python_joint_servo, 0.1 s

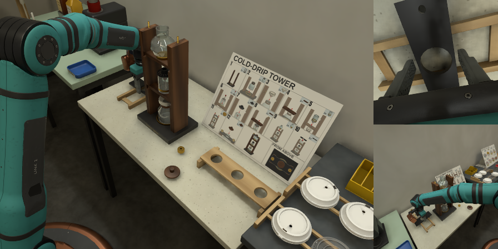R joints -8 22 96 0 62 -66, 827 108 33, 0 0 -100, -96 27 0, 70. Base. Camera -48 -600 804, 65 37 -67, 50 -87 0
arm.servo_j([-0.141, 0.381, 1.671, -0.004, 1.085, -1.157])
arm.gripper.move(0.070)
base.move(0.000, 0.000, 0.000)

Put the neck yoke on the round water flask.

arm.servo_j([-0.141, 0.381, 1.670, -0.005, 1.087, -1.157])
arm.gripper.move(0.030)
